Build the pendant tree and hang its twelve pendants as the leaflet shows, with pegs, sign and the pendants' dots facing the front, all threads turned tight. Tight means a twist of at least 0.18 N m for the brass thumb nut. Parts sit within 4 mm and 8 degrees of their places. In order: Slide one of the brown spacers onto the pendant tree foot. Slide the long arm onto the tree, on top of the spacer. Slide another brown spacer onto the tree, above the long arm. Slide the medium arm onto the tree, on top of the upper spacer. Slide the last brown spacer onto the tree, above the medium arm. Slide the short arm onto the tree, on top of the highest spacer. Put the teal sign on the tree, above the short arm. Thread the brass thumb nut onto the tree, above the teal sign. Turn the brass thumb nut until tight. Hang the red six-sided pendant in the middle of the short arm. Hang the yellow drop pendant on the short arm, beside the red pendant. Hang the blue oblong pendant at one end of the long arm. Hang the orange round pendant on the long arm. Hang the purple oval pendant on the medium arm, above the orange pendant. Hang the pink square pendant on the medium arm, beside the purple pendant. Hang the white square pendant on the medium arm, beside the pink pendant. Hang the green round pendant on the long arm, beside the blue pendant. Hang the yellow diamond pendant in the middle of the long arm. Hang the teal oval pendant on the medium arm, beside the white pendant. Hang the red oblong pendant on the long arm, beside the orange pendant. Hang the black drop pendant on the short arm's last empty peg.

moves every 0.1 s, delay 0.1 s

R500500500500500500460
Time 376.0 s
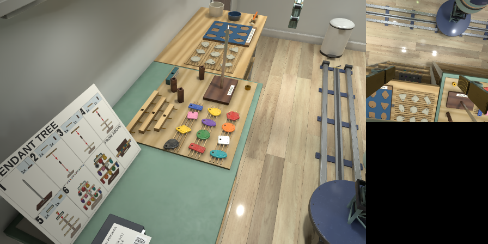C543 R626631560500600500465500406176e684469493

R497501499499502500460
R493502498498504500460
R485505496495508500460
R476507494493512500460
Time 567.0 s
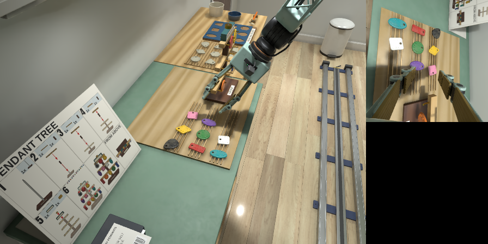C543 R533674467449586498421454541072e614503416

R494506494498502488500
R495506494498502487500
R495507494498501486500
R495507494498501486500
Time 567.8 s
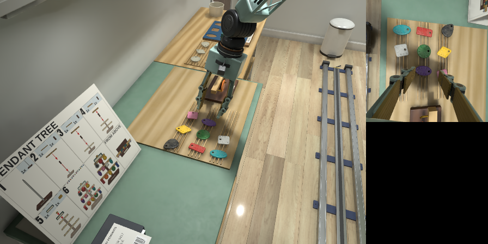C543 R529679462486599493412491546072e597511411

R501505500500501492500
R501502499500500496500
hold
hold
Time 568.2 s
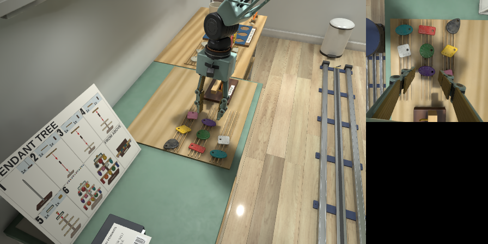C543 R528681462496600492412501547072e593514411

hold
R500505500
R500510500
R500517500
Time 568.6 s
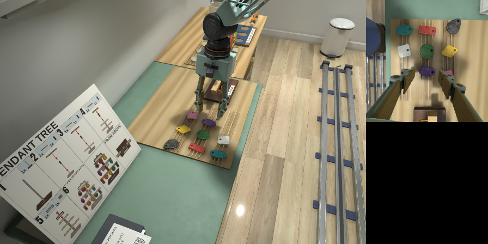C543 R529682462496600492412500547072e593515411

R500521499
R500520499501501500500
R499517499
R499509499
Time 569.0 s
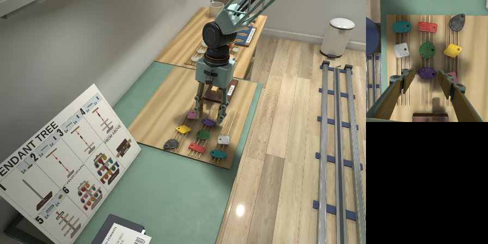C543 R528690462496600492412500548072e590519413

R500505500
R500502500
hold
hold
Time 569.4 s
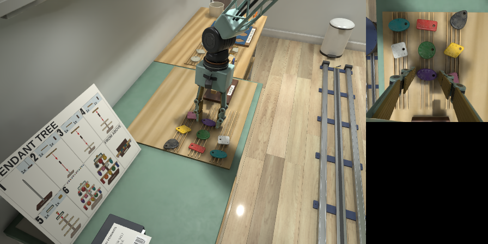C543 R528692461496600493412500548072e589520414

R500500500500500500486
hold
hold
hold
hold
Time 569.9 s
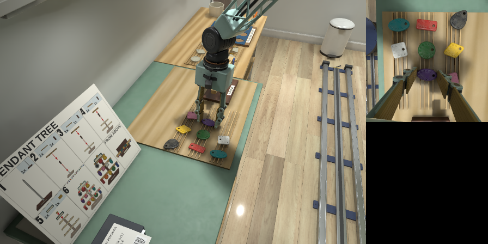C543 R528692461496600493412500548062e589520413

R500501500500500500495
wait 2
R500497500
R501493500
R502484501500499502500
R504476503499498504500
R509467506499497509500
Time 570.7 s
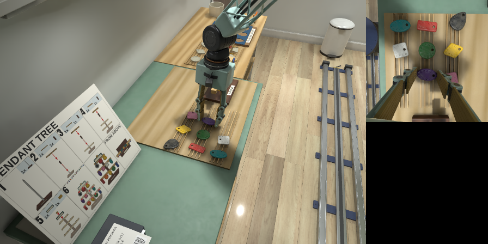C543 R529688462494600493412498547062e593515412

R515464508498496513500
R523463511499496516500
R528464514499497517500
R531467515500498517500
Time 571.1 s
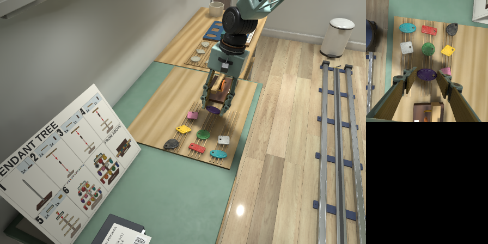C543 R535673465477597492411482542062e610502412

R530469516501498517500
R528472516503498517500
R526474517504499516500
R523478517505500516500
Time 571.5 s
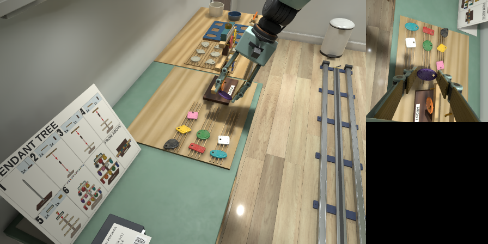C543 R548661472454589495417460539062e629493414

R519482517506500515500
R515485516507500515500
R513488515508501515500
R510491515509502516500
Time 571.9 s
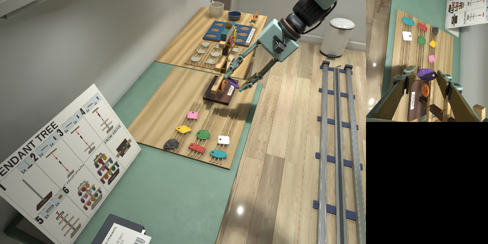C543 R555653478436577503428440535062e640491416

R507494515510502516500
R504497515511503516500
R501500513512503516500
R498502511512503515500
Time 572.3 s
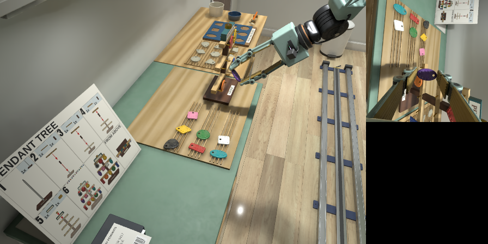C543 R558651484422561515444421527062e644495424

R494505509511502514500
R491506507508502512500
R491505505505501509500
R493504502503500505500
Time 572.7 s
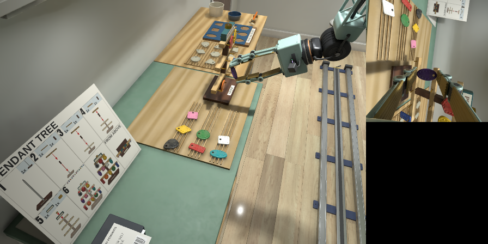C543 R556653488414543525460410517062e642504434

hold
hold
hold
R500500500
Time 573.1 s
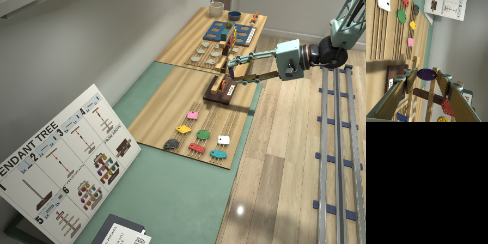C543 R555653488412540526462409515062e641506435

R499500500
R498500500
R496501501499501501500
R493503502
R492503502
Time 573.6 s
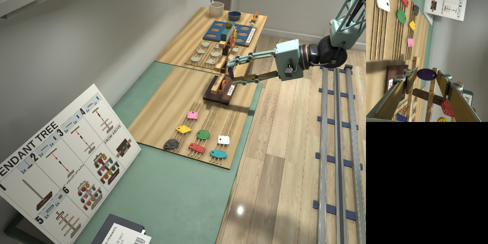C543 R554654488412540526463409516062e640507435

R493503502
R495503502500500502500
R495504502501500505500
R496504502503500508500
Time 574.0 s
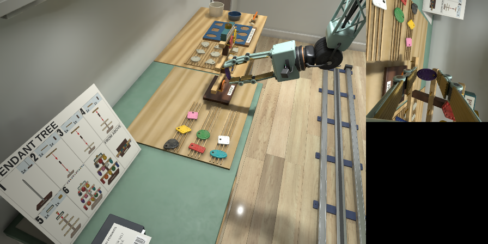C543 R551655489412539526465408516062e638510437

R497504502504500511500
R497504502505500513500
R497504502505500514500
R496503501505500514500
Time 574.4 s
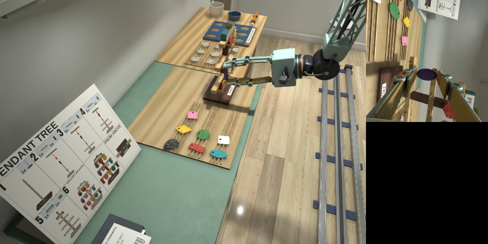C543 R549657490407525528478403511062e636521447

R496503502505500512500
R496503502504500510500
R497502502503500507500
hold
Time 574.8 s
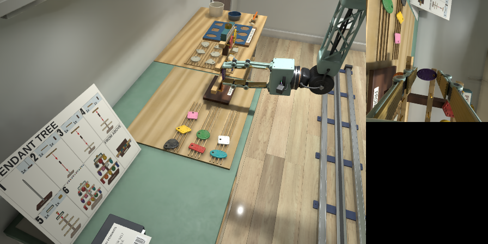C543 R548658491405509529492400505062e633533454

R499501500501500502500
R500500500
hold
hold
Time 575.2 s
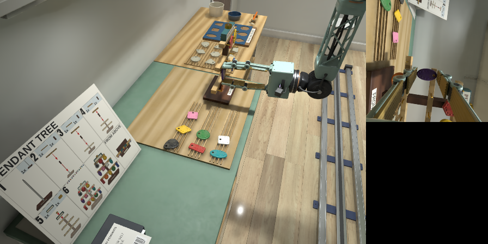C543 R547658491405506529495400504062e633535455

hold
R500500500500500500510
R500500500500500500507
hold
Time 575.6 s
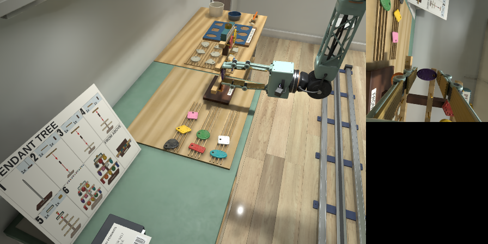C543 R547658491405506529495400504069e633535455

hold
hold
hold
hold
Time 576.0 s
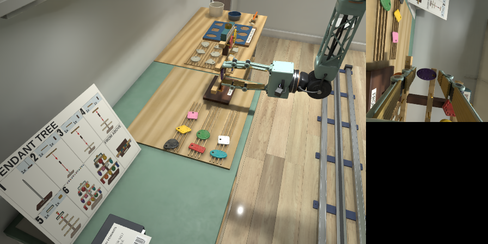C543 R547658491405506529495400504069e633535455

R504499499
R508499497499500500500
R515498495497500499500
R518498493494499497481
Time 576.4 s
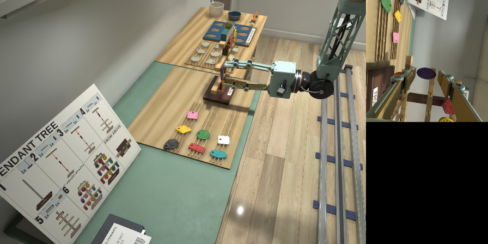C543 R550657490405507529494400506069e635534455

R516496491490498494500
R511495491486498491500
R505493490484498490500
R501491488483498489500
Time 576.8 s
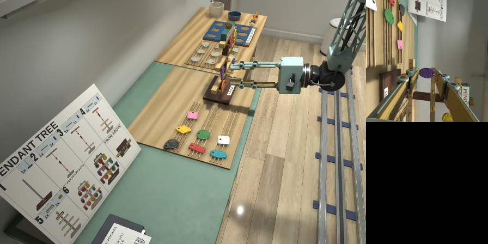C543 R555655486405521525485404523050e641521448

R496490487482499488500
R493488486483500487500
R490488487483501486500
R487490487483502486500
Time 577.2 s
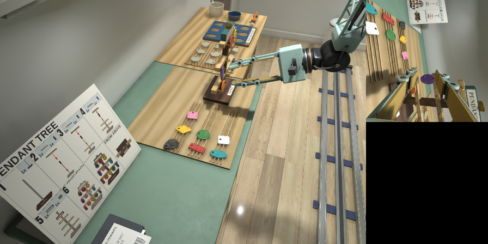C543 R553651481410540517471416545050e642504433

R485492487484503486500
R483494489485504486500
R481497490485505486500
R480499492486506486500
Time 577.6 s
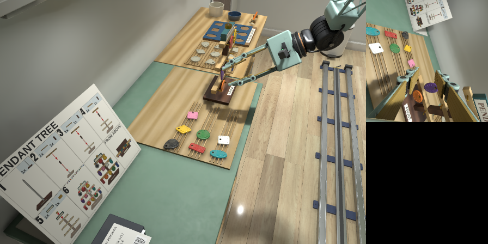C543 R546649476420559510460435564050e638493419

R480503493488506486500
R480505495489506487500
R481507496490507488500
R481509497491508489500
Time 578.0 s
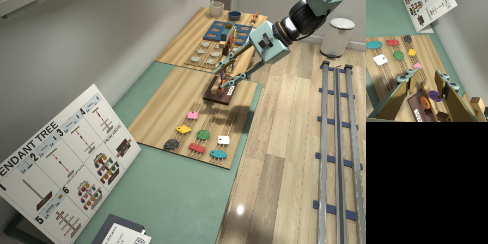C543 R538651474433574505456454577050e630491412

R482510497492508489500
R482512499492508489500
R482513500493508490500
R482514500494508490500
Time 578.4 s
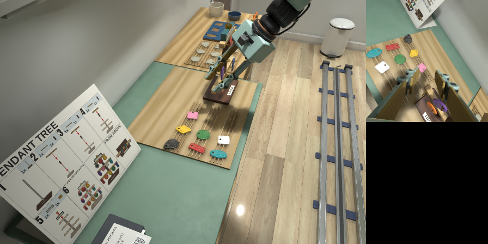C543 R531655473445584502459471586050e622494410

R483515500494509490500
R483516500495509490500
R484517500495510490500
R484519499495510490500
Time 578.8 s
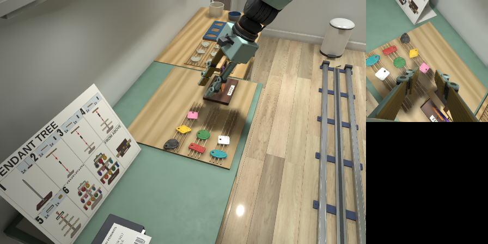C543 R524662473458591501466484593050e612500410

R484519500496511489500
R484520499496512489500
R484520500497513488500
R486522500497514488500
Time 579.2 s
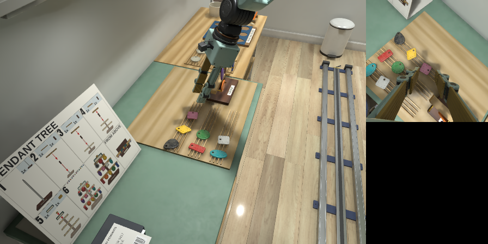C543 R517670473474596499480495598050e600509411

R487521499498515487500
R489520499499516487500
R492518498499515488500
R495514498499514489500
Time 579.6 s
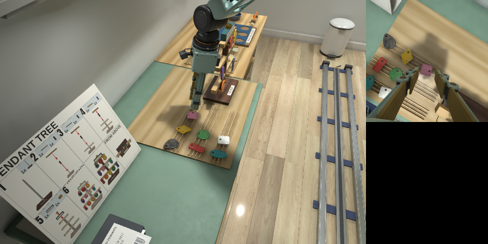C543 R513678473492600500501501600050e588519412

R497510499500511492500
R498507500501507495500
R500502500501504498500
hold
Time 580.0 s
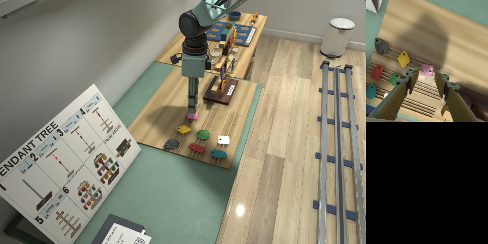C543 R512681473500600500513500599050e583525412

R500500499500500500500
hold
R500501500
R500505500
R500510500
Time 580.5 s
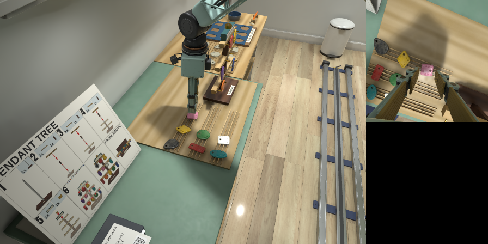C543 R512681473500600500513500599050e583525412

R500517499
R500521499
R500520499
R500516500
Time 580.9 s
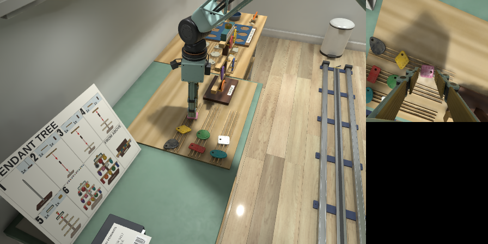C543 R512688472500600500513500599050e581529413

R500510500
R500506500
hold
hold
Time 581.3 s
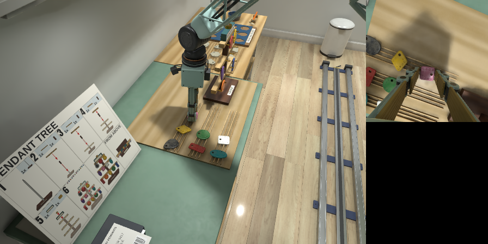C543 R512692472500600500513500599050e580530414

R500501500500500500490
hold
hold
R500501500500500500493
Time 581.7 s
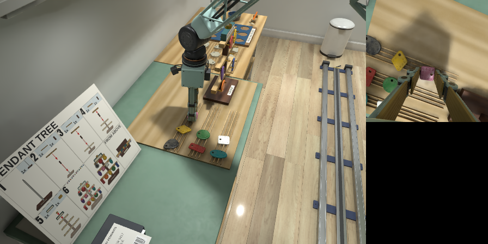C543 R512692472500600500513500599043e580530414

hold
hold
R500501501500500500495
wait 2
R500498500
R500493500500499500500
R501483500500498501500
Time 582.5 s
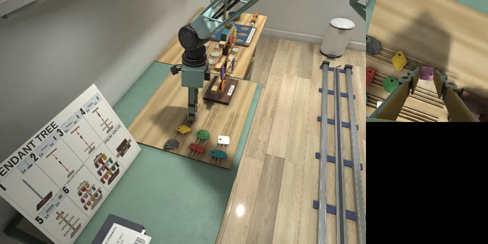C543 R512691472500600500513500599042e580530414

R502475500499495503500
R507471498499491506500
R513471497499487508500
R521470496500485510500
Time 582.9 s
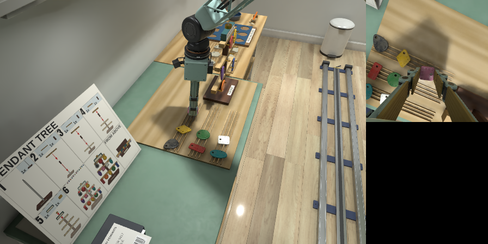C543 R514682472495600500503500600042e588520412

R526469496500484511500
R532469496501484512500
R534469497502484512500
R535471500503485511500
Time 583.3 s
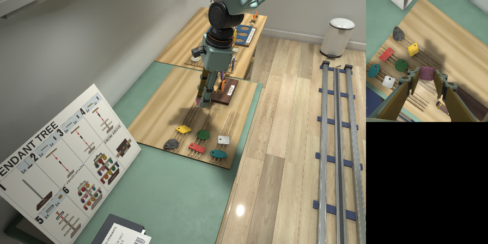C543 R525669470478598500481496598042e605503409

R534473501503486509500
R531476504504488509500
R529477506506488509500
R528479508507489509500
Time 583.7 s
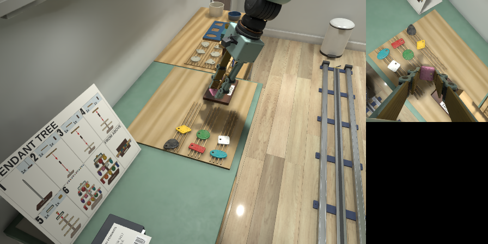C543 R538658471464593501464485592042e621492406

R526482511507489508500
R524485512507490508500
R521487514508490508500
R520488515509491509500
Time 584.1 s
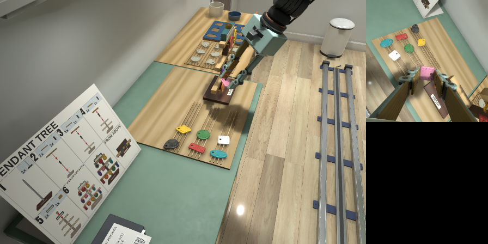C543 R549651475452588505454470583042e633487407

R519490517510491508500
R518492519511492508500
R516495520512492508500
R515496521513493509500
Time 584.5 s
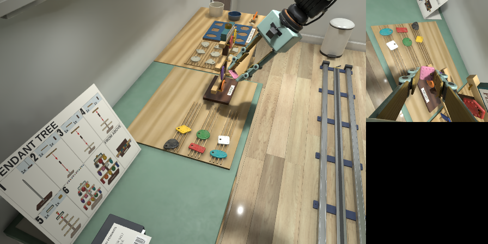C543 R556647482441580511449453572042e641486410

R513498522513493509500
R511500522514493508500
R510502523515493508500
R508504522517494509500
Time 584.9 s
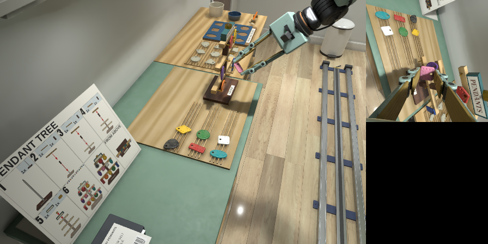C543 R561646491431570518449435556042e646489417

R506505522518494509500
R502507519518495508500
R498507516518495508500
R494507512517496508500
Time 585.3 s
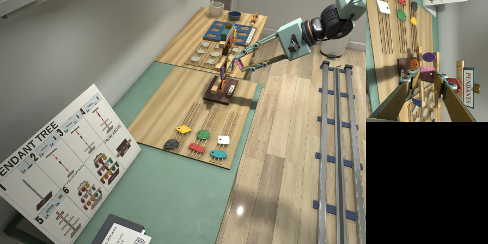C543 R563648500422556527453418533042e648497428

R492508510515498508500
R491507507510499507500
R493505504505500506500
R496502501502500503500
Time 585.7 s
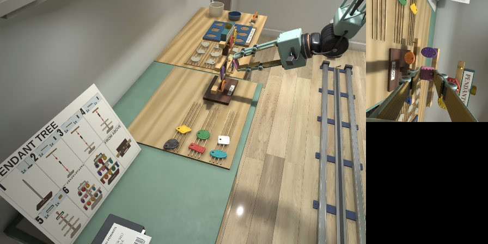C543 R560651504416542534461409516042e645505436

hold
hold
hold
R498501500
